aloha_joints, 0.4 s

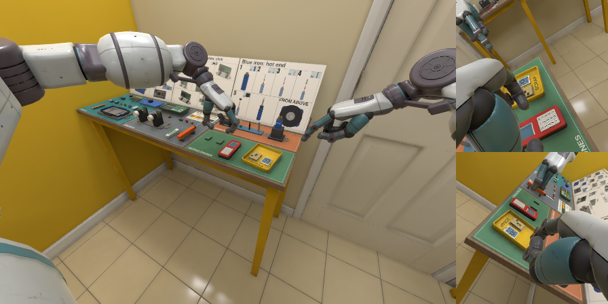R joints 117 28 -66 82 108 -76 -43, 794 35 104, -1 11 -99, -9 99 11, 0, tips 44 96 117, 40 136 150, 7 50 80. L joints -26 112 61 93 135 -73 -67, 692 386 86, -5 -1 -100, -10 99 -1, 31, tips 25 -23 134, 25 -93 136, 9 -54 92. Torso joints 285. Camera 249 49 398, 67 45 -59, 56 -83 0
[-0.455, 1.957, 1.070, 1.628, 2.364, -1.270, -1.175, 0.26, 0.025, -0.023, 0.134, 0.025, -0.093, 0.136, 0.009, -0.054, 0.092, 2.036, 0.488, -1.158, 1.434, 1.893, -1.321, -0.756, 0.00, 0.044, 0.096, 0.117, 0.040, 0.136, 0.150, 0.007, 0.050, 0.080, 0.285]

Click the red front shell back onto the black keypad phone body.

[-0.375, 1.859, 1.074, 1.651, 2.321, -1.351, -1.194, 0.26, 0.025, -0.023, 0.135, 0.025, -0.093, 0.136, 0.009, -0.054, 0.093, 2.037, 0.488, -1.158, 1.435, 1.892, -1.321, -0.755, 0.00, 0.045, 0.096, 0.118, 0.040, 0.135, 0.150, 0.007, 0.050, 0.080, 0.285]
